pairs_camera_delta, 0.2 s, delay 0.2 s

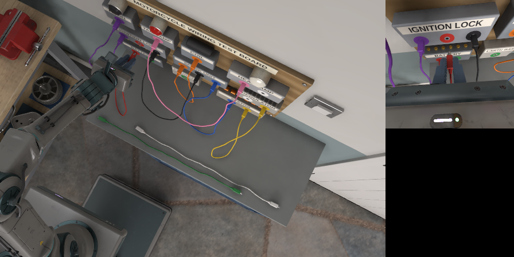R -194 -208 1145, 37 -54 76, 88 48 -8, 11. Base. Camera 1335, 0 -16 -99

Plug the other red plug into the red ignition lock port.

position x=+7 y=-15 z=+3 rotation rx=+0.1 ry=-0.1 rz=-0.6 grip=-11 | base forward=+0 left=+0 turn_left=+0.0
